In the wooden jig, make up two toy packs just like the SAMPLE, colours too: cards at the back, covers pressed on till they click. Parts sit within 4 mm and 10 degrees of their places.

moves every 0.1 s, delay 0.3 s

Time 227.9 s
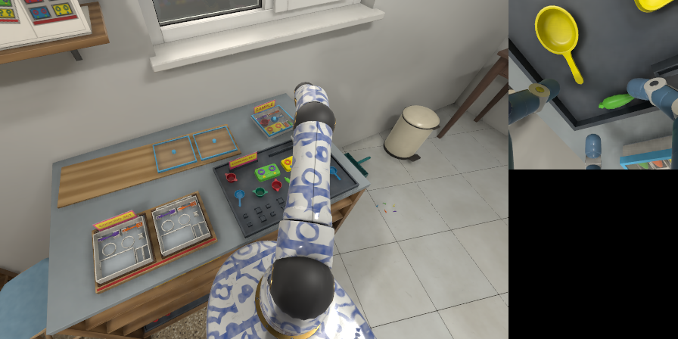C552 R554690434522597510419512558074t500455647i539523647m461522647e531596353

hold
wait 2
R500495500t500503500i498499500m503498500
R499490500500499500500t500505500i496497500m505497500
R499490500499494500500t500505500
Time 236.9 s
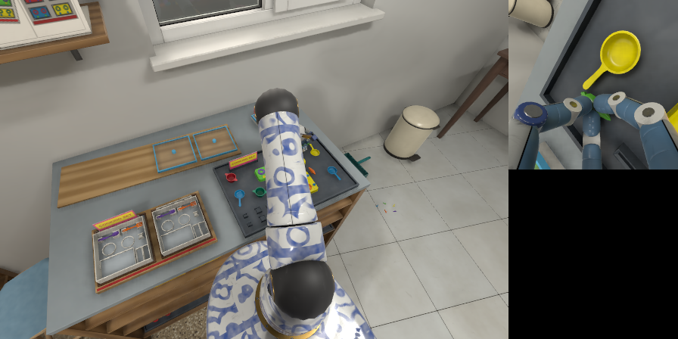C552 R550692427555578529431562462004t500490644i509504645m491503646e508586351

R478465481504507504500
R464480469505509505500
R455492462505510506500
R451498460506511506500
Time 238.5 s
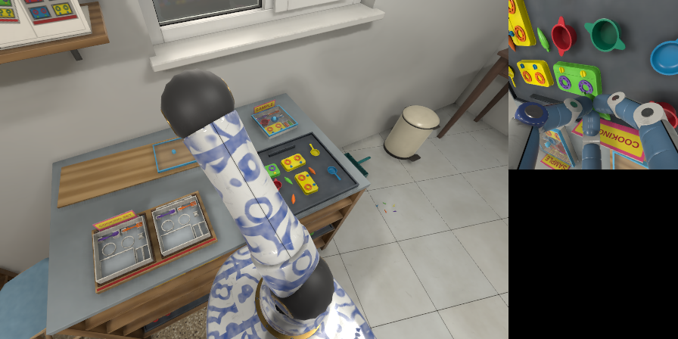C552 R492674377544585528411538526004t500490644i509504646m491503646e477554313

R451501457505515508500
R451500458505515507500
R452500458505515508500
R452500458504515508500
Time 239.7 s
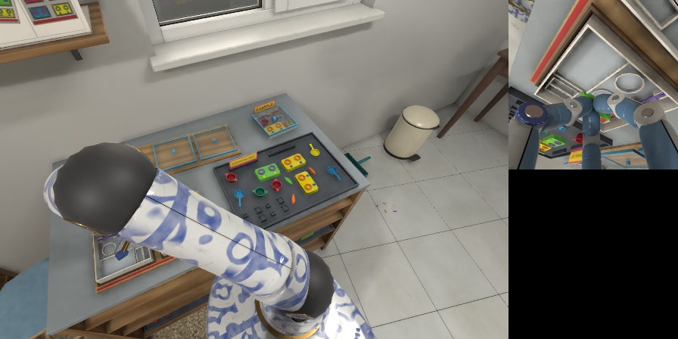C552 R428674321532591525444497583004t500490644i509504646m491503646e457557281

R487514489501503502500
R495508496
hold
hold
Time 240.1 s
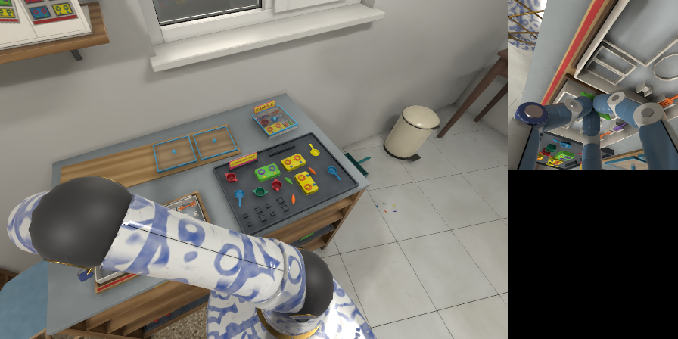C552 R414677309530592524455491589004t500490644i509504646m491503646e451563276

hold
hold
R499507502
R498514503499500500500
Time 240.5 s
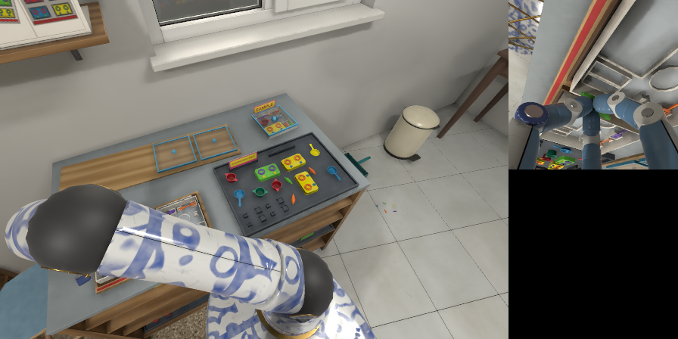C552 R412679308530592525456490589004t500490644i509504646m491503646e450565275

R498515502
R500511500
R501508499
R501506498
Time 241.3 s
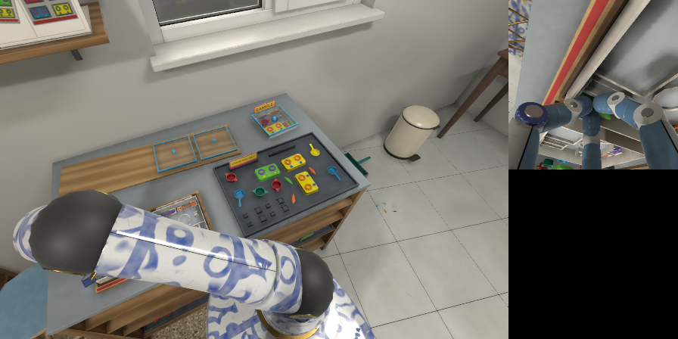C552 R412686308530592524456491589004t500490644i509503646m490503646e447569276

R498494500t500496502
R498491500t500495501i503502500m496502500
R499489500t500492500i507504500m492504500
R500489500m493504500
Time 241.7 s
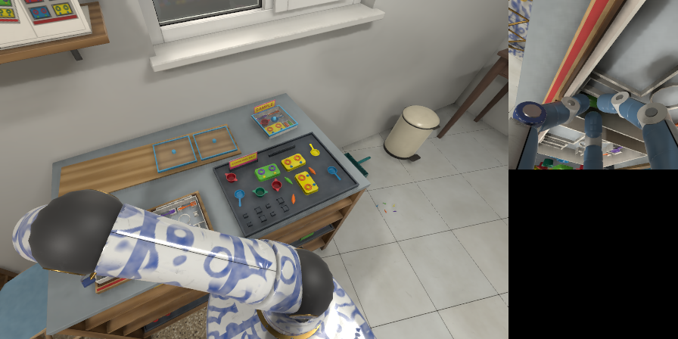C552 R412685308530592524456491589011t500486646i512507647m489507646e447569276

R500490500
R500493500t500499500
R500496500i501500500
hold
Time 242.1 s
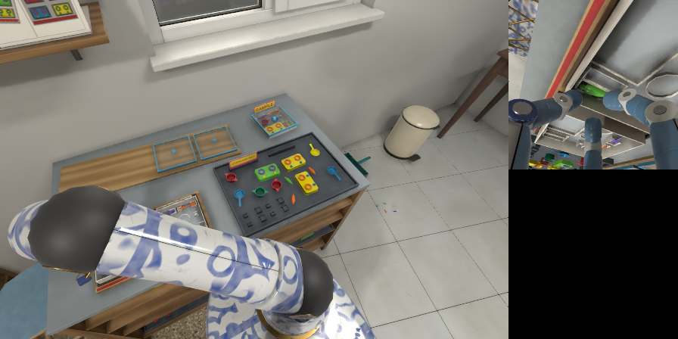C552 R411681308530592524456491589026t500478647i518511647m482510646e448567276

hold
hold
R501495504495488491500t500495500i505503500m496503500
R503491507490476482500t500494500m495503500
R505494512487471478500
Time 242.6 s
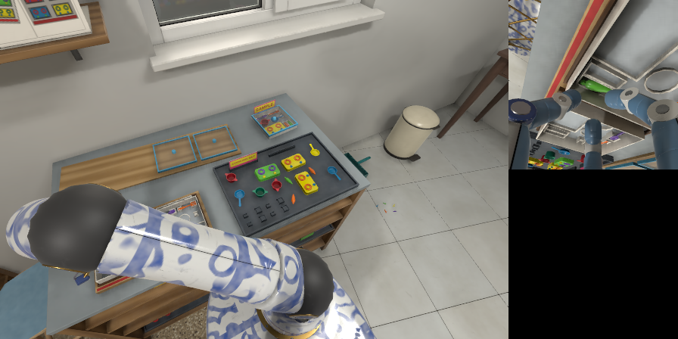C552 R411680308530592524456491589028t500478647i519511647m480511647e449566276

R505497513487473479500
R504499509491484487500
R502500504497494495500
hold
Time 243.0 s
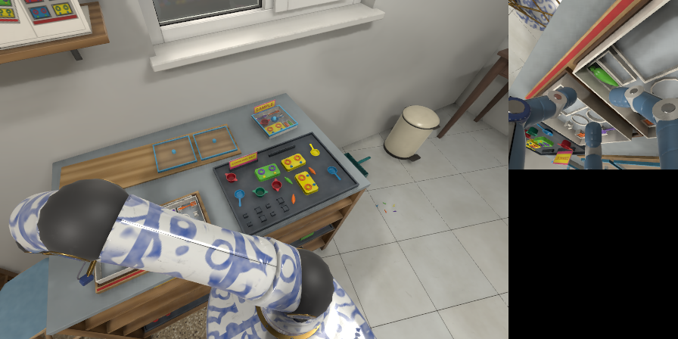C552 R413677311542588523433513573039t500472647i523513647m476514647e447570281

hold
hold
hold
R501508498500501500500
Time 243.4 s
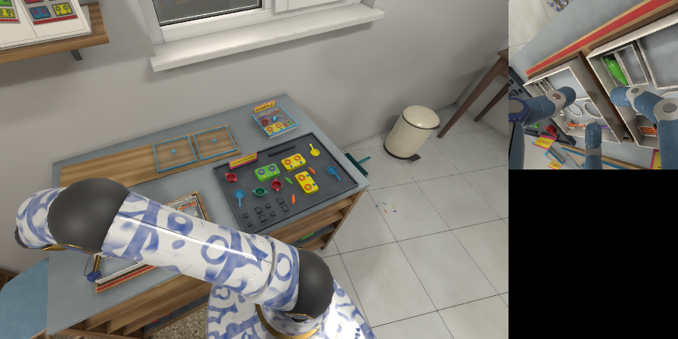C552 R414677313549584523425527561040t500472647i524514647m476514647e445573283

R501515497499502500500
R500515498
R500510500
R500506500
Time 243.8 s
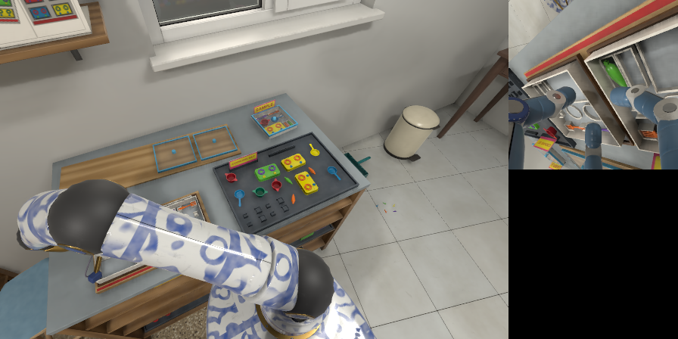C552 R414678313550584523426527561040t500472647i524514647m476514647e444574283

R500504500
R502502501
R503501501
R503500501
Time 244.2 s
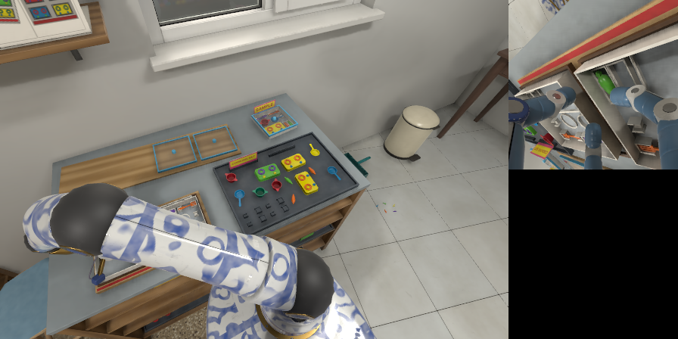C552 R414683312550584522427528562040t500472647i524514647m476514647e443577284

R503500501
hold
R501499501
hold
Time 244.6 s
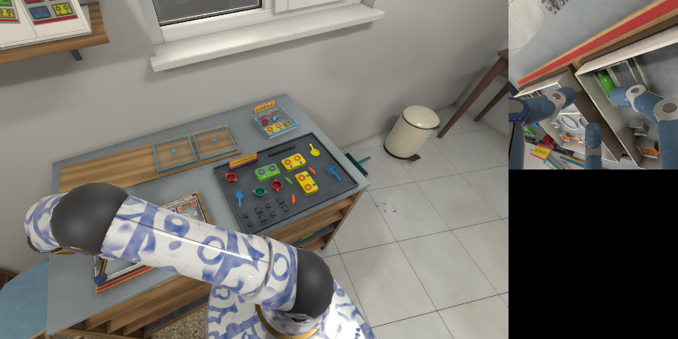C552 R415684313550584522427527562040t500472647i524514647m476514647e443577284

R499498500
R499496499
R500495499
R500493500
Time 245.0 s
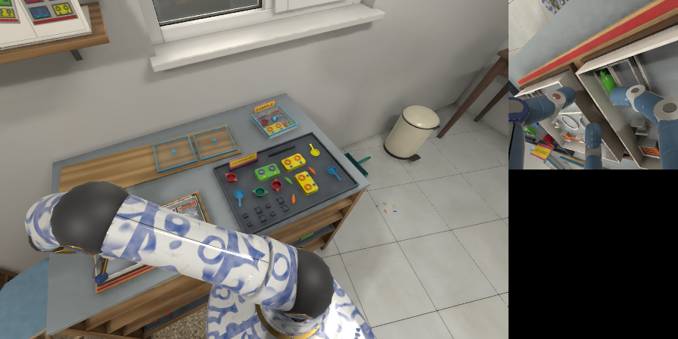C552 R415683313550584522427527562040t500472647i524514647m476514647e443576284

R500491501
R500489500
R501487500
R500491500
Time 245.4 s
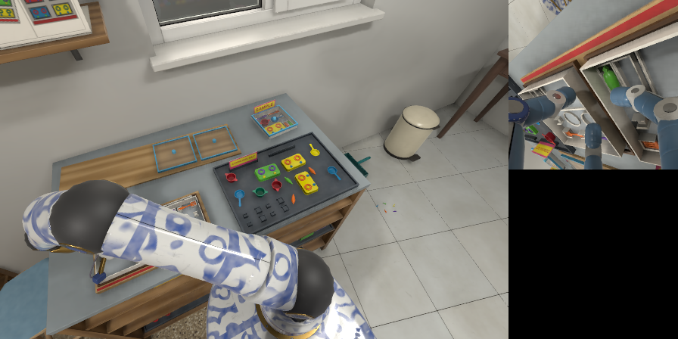C552 R415681313550584522426527562040t500472647i524514647m476514647e444575284

hold
R500500500
hold
hold
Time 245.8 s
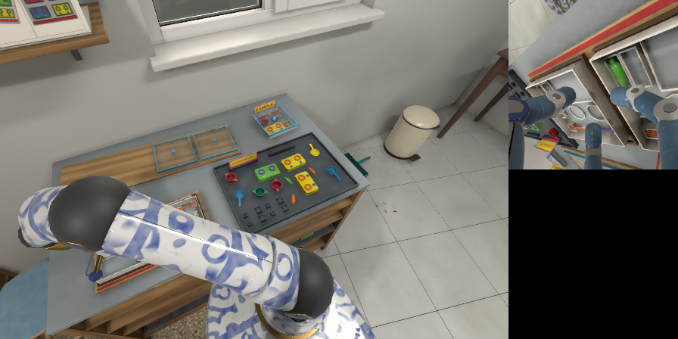C552 R415677313550584522427527562040t500472647i524514647m476514647e445573284

hold
R510495504500502502500t500506500i496497500m504497500
R522491510499504503500
R537492516498507505500t500506500i496497500m504497500
R546496521496510507500t500504500i496498500m505498500
R553498524495513509500t500503499i496498499m504498499
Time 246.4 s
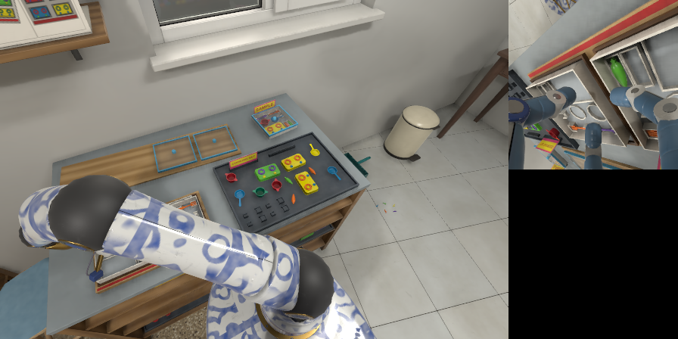C552 R417676314549584521427527563038t500473647i523513647m476514647e447571284

R557498526495515509500t500505498i494497497m506497497
R558499526494516509500t500501499i499499499m501499499
R557499526493517509500t500503499i496498499m504498499
R558499526492518508500
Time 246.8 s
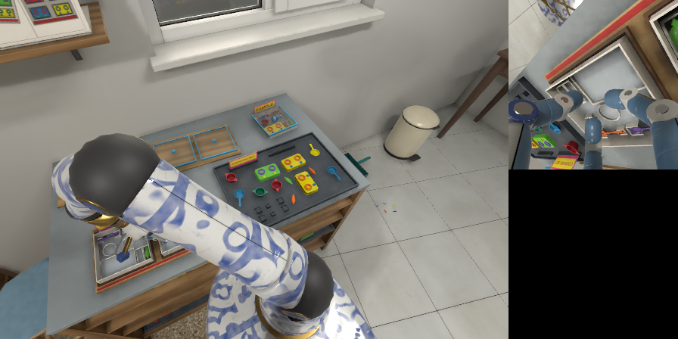C552 R435675321542590510434523571025t500480647i518510646m482511647e458558291

R558499526491519507500
R558499526490519507500t500497502i503502502m497502502
R558499527489519506500m496502502e532501531
R559500527488519505500t500497501e529506532
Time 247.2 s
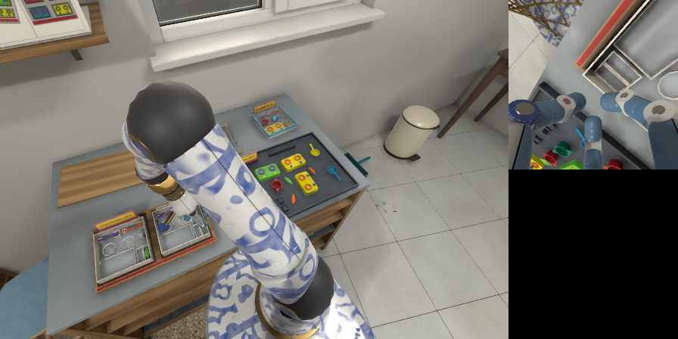C552 R460674332530595492451523584016t500484645i514508645m486508645e475549302

R558500526488518504500
R558500526489517503500
R558501526489517502500
R558501526488516501500
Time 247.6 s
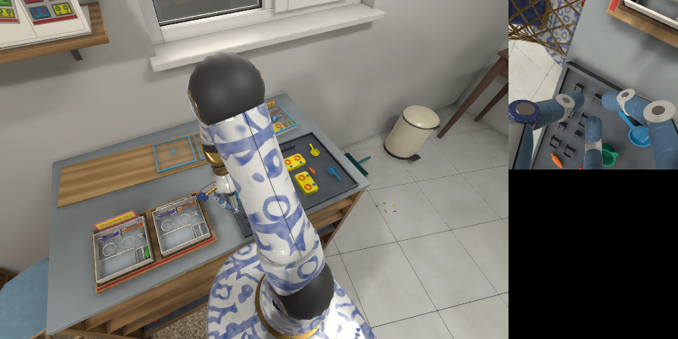C552 R481674341517595473471531590021t500481647i516509646m484509646e489549316

R557501525488514500500
R553505522490512500500
R545511519492510500500
R530520512494507499500
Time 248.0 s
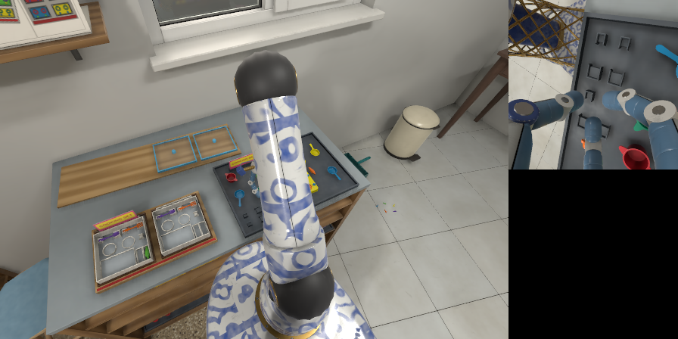C552 R509674353501588452495548587023t500480646i516510647m483510647e502557331

R515525506495505499500
R504517502
hold
hold
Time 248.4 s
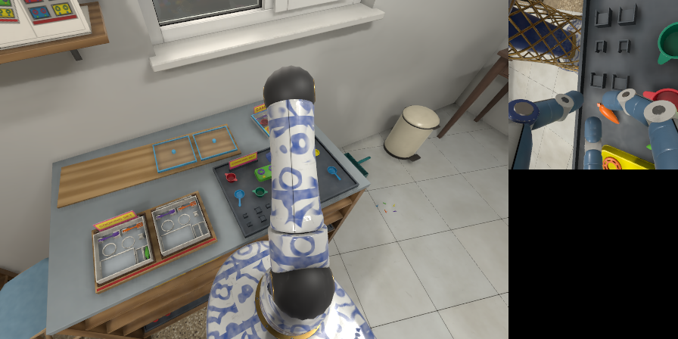C552 R527679360493580441508560580023t500480646i516510647m483510647e513570343

hold
R505503499
R510507498500499500500
R510510498
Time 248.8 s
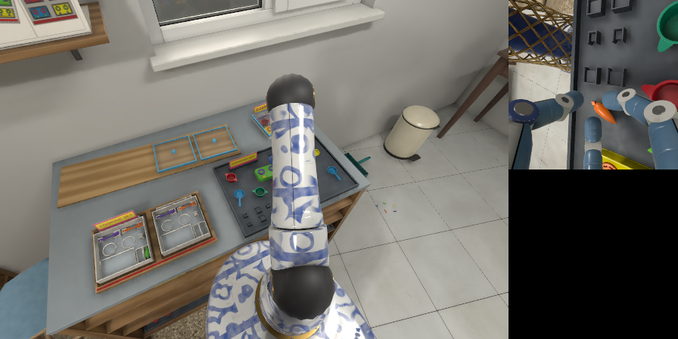C552 R529683361492579439510561578023t500480646i516510647m483510647e514575346

R507513499
R503514500
R501513500t500503500i498499500m502499500
R500509500t500505500i496497500m504498500
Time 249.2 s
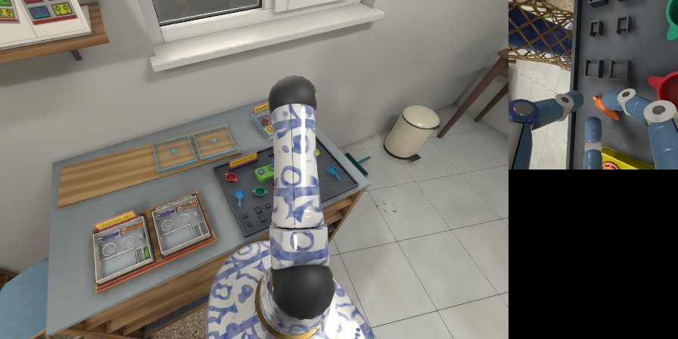C552 R532685360492579439509561578023t500480646i516510647m483510647e516576347

Ri496497500
R500501500t500505500i495497500m504497500
Rt500505500i495498500m504497500
Rt500501500i499500500m501499500
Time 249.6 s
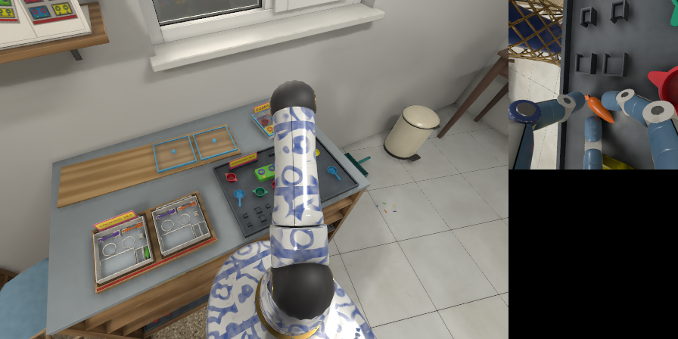C552 R532691360493579439509562578019t500483647i515509647m485509647e516580349

Rt500502498i495498497m505498497
Ri495497496
R500498500t500504499i493497497m506497497
R500489500i495498498
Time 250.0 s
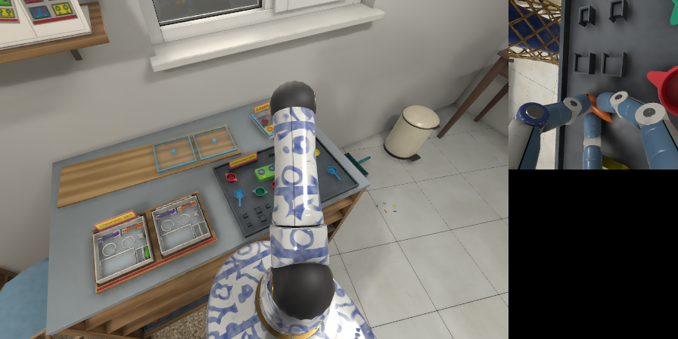C552 R532691360493579439509561578010t500488647i512506647m487506647e516580349

R499477499500499500500
R494466497502498500500
R486461493503497501500
R469470486505496502500
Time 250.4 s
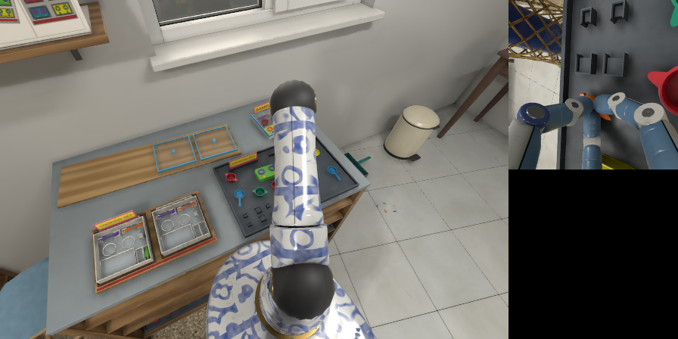C552 R532689360493579439509561578003t500491645i509504645m490504645e516579348

R453485480505495502500
R445494476506495502500
R444498476506495502500
R444499476507494502500
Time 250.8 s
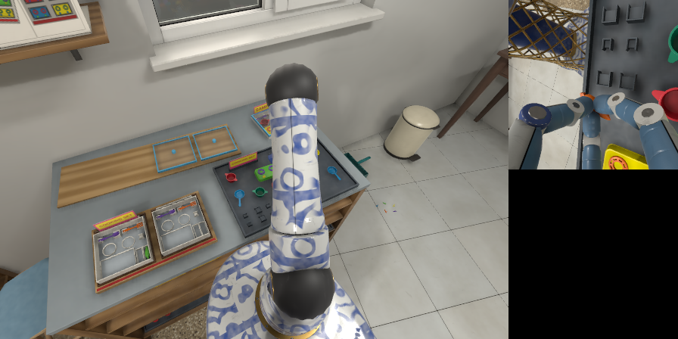C552 R525675357494582443505557582003t500492645i509504645m490504645e512565339

R444499476507494502500
R444499475507494502500
R444499475508493502500
R444499475508493502500
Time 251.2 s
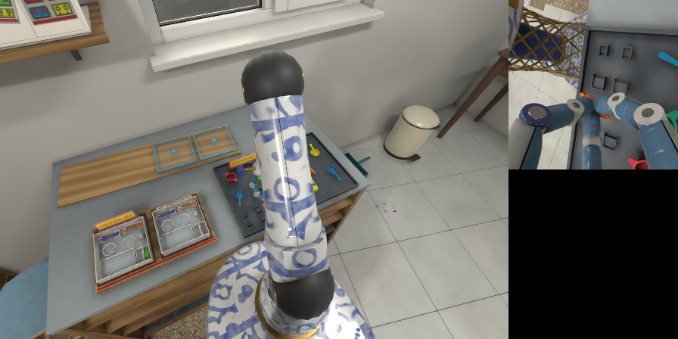C552 R502674347497587452497548587003t500492645i509504645m490504645e502555328

R444499475508493502500
R444499475507493502500
R444499475507493502500
R445500475508493502500
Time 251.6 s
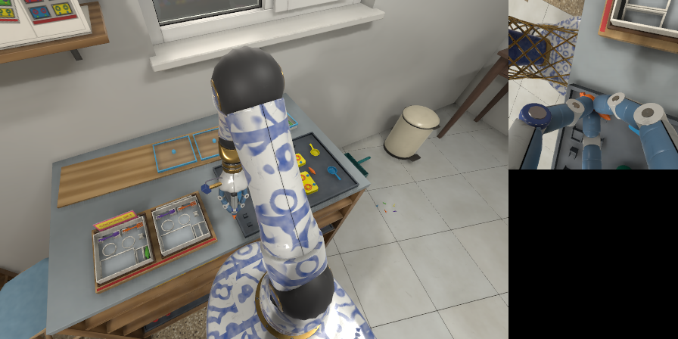C552 R478674337499592462486538592003t500492645i509504645m490504645e493549317

R445499475508493501500
R444499475507493501500
R444500475506493501500
R445500475506494501500e471508478
